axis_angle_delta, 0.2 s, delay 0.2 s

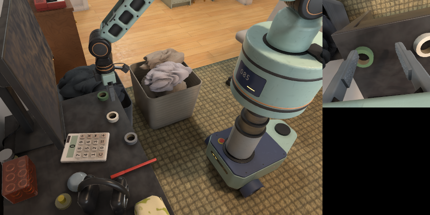R 676 -217 41, 0 0 -100, 0 100 0, 62. Camera 783 472 670, -31 -61 -73, -90 43 2

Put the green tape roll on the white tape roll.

position: 1.6 -2.1 -3.1
